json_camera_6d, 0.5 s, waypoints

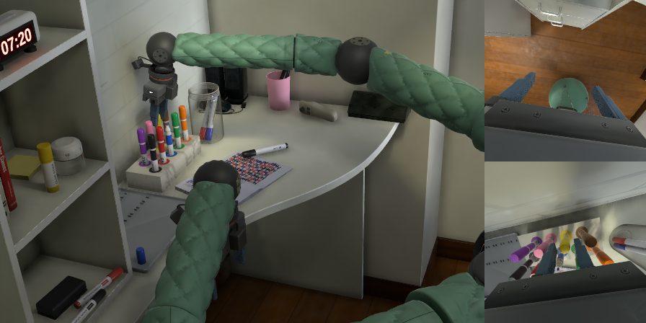R -231 -119 2042, -13 82 55, 38 -47 79, 34. L -32 222 1462, 7 87 48, 44 -46 77, 110. Base. Camera 1768, -7 -87 -49
{"right": {"position": [-0.231, -0.119, 2.042], "rotation": [-0.915, -0.312, 0.257, 0.384, -0.473, 0.793], "gripper": 0.034}, "left": {"position": [-0.032, 0.222, 1.462], "rotation": [-0.893, -0.163, 0.420, 0.445, -0.462, 0.768], "gripper": 0.110}, "base": [0.000, 0.000, 0.000]}

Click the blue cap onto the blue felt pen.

{"right": {"position": [-0.233, -0.143, 2.010], "rotation": [-0.922, -0.301, 0.245, 0.368, -0.476, 0.799], "gripper": 0.034}, "left": {"position": [-0.032, 0.222, 1.462], "rotation": [-0.893, -0.163, 0.420, 0.445, -0.461, 0.768], "gripper": 0.110}, "base": [0.000, 0.000, 0.000]}
